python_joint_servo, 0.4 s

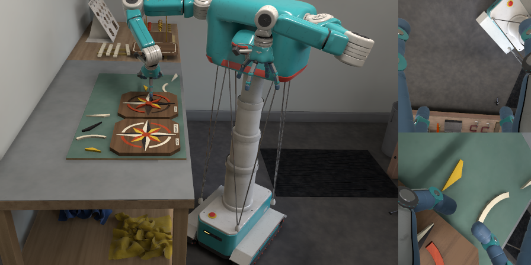R joints 64 71 -92 120 85 -100 -71, 253 -410 87, -45 -46 -77, -70 71 -1, 26, tips 0 -20 111, 96 0 109, 0 19 112, -96 0 109. L joints 79 58 -54 113 -81 103 -18, 403 208 293, 0 0 -100, 0 -100 0, 126, tips 0 73 123, 73 0 123, 0 -73 123, -73 0 123. Torso joints 541. Base. Camera 1548 732 793, -73 -47 -50, -57 82 5
right.servo_j([1.121, 1.245, -1.605, 2.091, 1.490, -1.743, -1.233])
right.gripper.move(0.026)
right.move_thumb(0.000, -0.020, 0.111)
right.move_index(0.096, 0.000, 0.109)
right.move_middle(0.000, 0.019, 0.112)
right.move_ring(-0.096, 0.000, 0.109)
left.servo_j([1.376, 1.012, -0.949, 1.970, -1.418, 1.796, -0.309])
left.gripper.move(0.126)
left.move_thumb(0.000, 0.073, 0.123)
left.move_index(0.073, 0.000, 0.123)
left.move_middle(0.000, -0.073, 0.123)
left.move_ring(-0.073, 0.000, 0.123)
torso.move(0.541)
base.move(0.000, 0.000, 0.000)

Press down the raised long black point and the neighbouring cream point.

right.servo_j([1.125, 1.227, -1.614, 2.072, 1.509, -1.770, -1.236])
right.move_thumb(0.000, -0.021, 0.111)
right.move_middle(0.000, 0.020, 0.112)
right.move_ring(-0.094, 0.000, 0.110)
left.servo_j([1.378, 1.012, -0.948, 1.968, -1.416, 1.798, -0.309])
